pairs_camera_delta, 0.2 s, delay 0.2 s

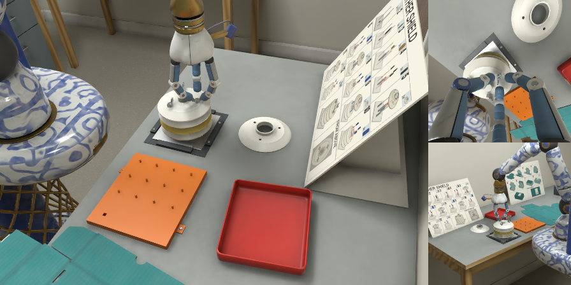R -37 -110 839, 6 72 69, -1 69 -72, 21, tips 0 -18 147, 16 10 147, -16 9 147. Base. Camera 614, -6 -72 -69

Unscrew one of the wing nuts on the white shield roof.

position x=+0 y=+0 z=+0 rotation rx=+2.9 ry=+35.9 rz=+33.9 grip=+1 index index_x=+0 index_y=+0 index_z=+0 middle middle_x=+0 middle_y=+0 middle_z=+0 | base forward=+0 left=+0 turn_left=+0.0
